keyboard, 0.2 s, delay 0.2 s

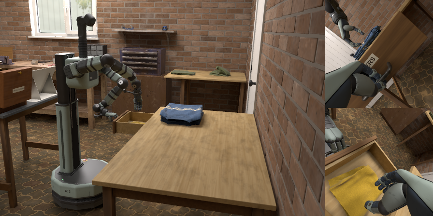R -186 594 2159, -7 95 -32, 21 32 92, 38, tips 13 14 105, 18 65 106, 3 65 105, -11 65 102. L -350 738 2230, 44 89 -11, -87 45 20, 0, tips 13 -40 103, 18 -45 105, 4 -40 103, -10 -44 101. Base. Camera 1438, 1 26 97, 100 -2 0

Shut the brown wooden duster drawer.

R> a5 r10 s14 k1
